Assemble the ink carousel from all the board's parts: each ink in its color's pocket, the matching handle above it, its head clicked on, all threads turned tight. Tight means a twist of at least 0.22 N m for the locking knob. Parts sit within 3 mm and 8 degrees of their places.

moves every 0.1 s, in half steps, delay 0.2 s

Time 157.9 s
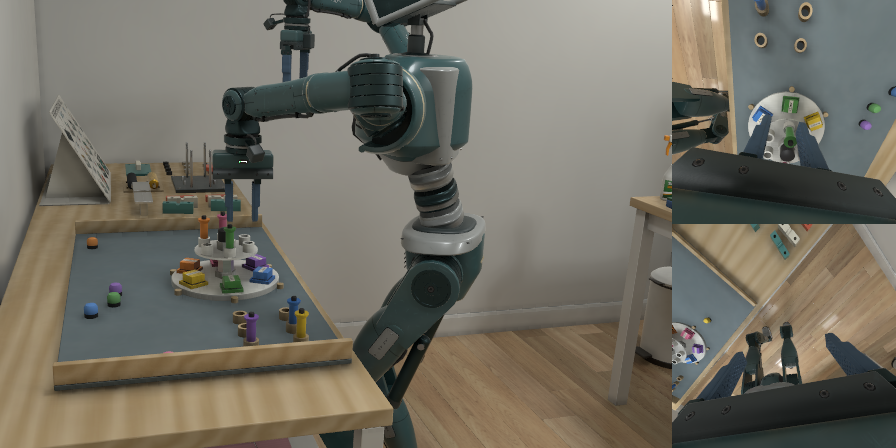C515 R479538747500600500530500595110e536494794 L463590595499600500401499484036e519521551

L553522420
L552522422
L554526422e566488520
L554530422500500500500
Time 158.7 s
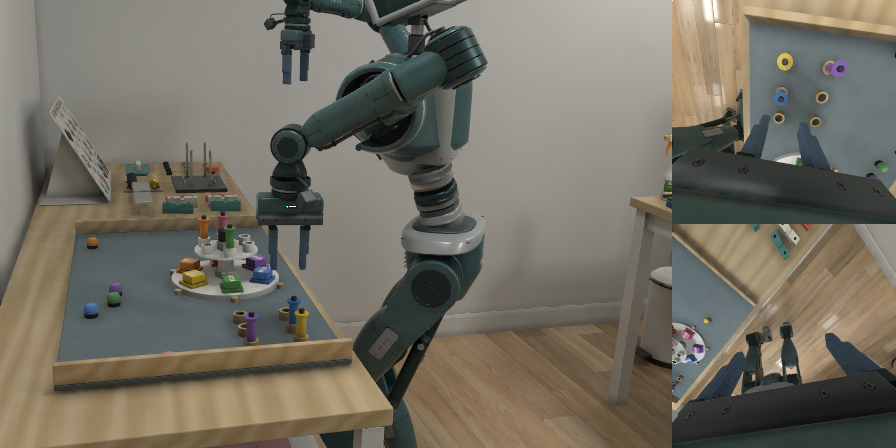C515 R479538747500600500530500595110e537494794 L487603561499600500401499484040e552509560

L502524498
L500516502
L500508500
L500502500
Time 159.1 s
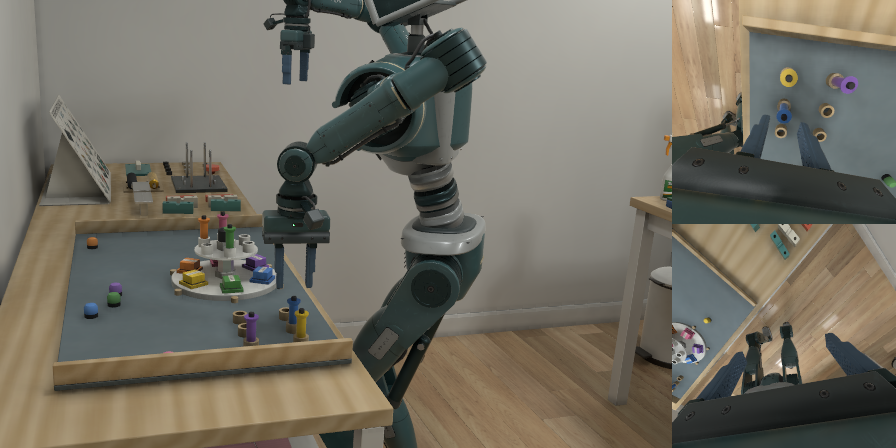C515 R479538747500600500530500595110e537494794 L489609560499600500401499484040e550510559

hold
hold
L500512500
L500526500
L500532498
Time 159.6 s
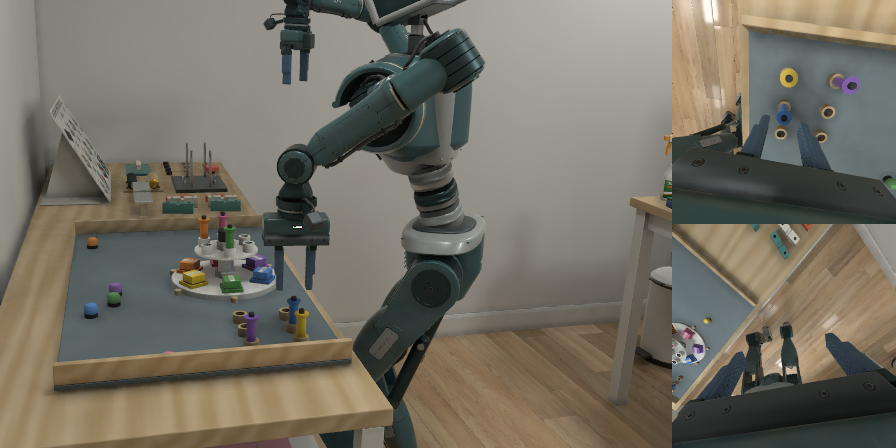C515 R479538747500600500530500595110e537494794 L489609560499600500401499484040e550510559

L500530498e483516491
L500522500e491514492
L500514502
hold
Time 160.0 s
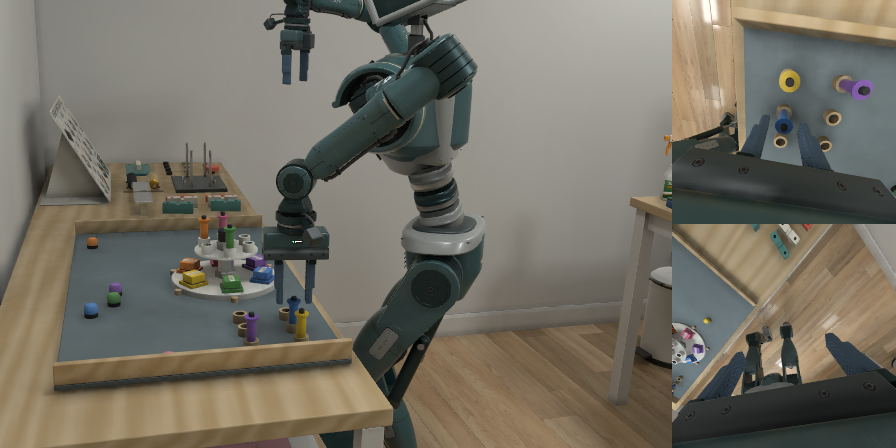C515 R479538747500600500530500595110e537493794 L489616560499600500401499484040e546513556

hold
L500500500500500500474
hold
hold
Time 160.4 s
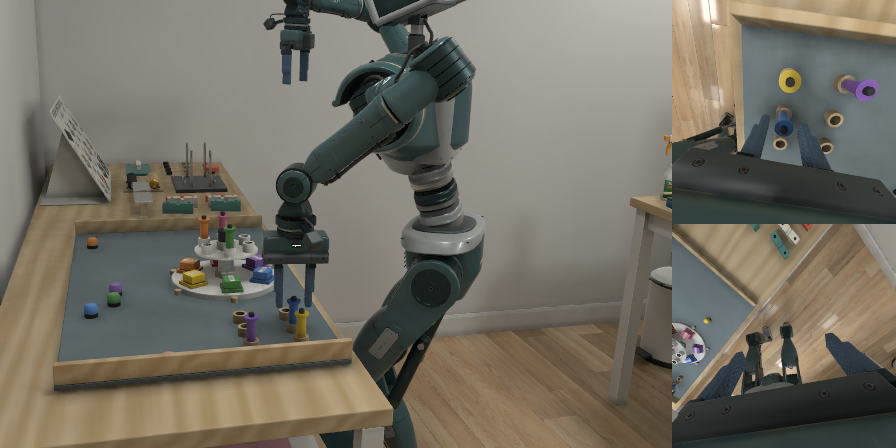C515 R479538747500600500530500595110e537493794 L489617560499600500401499484034e546513556

hold
hold
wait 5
L500488500
L500474502
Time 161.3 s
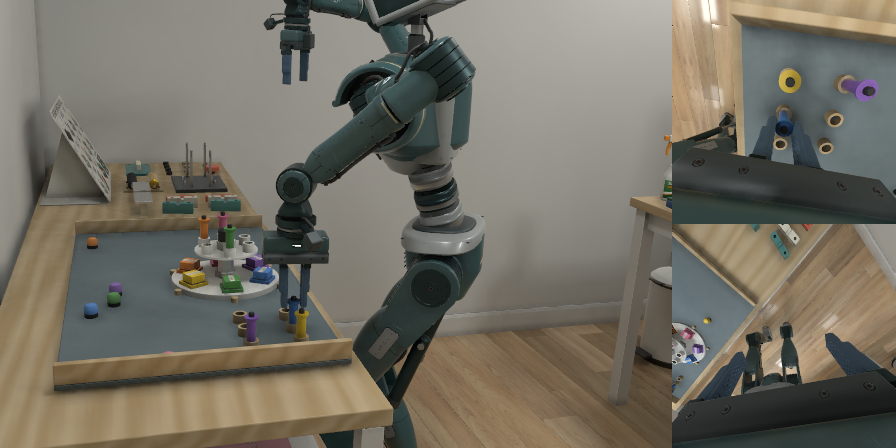C515 R479538747500600500530500595110e537493794 L489617560499600500401499484022e546513556

L494462511
L488456524
L480454547
L470456568e488500498
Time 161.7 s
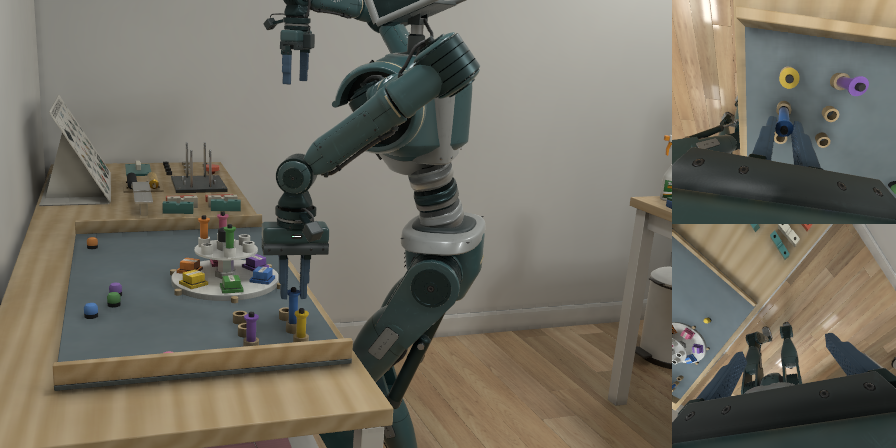C515 R479538747500600500530500595110e537493794 L488611561499600500401499484022e548510558

L466460579e473508491
L463464585e460512485
L463466587e446520483
L463468587
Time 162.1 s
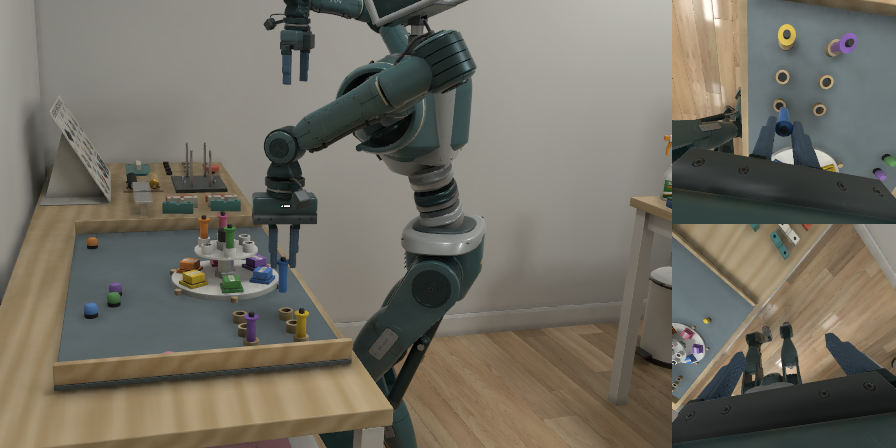C515 R479538747500600500530500595110e537494794 L482602574499600500401499484022e546510557

L463468587
L460470589
L460474589
L463478587
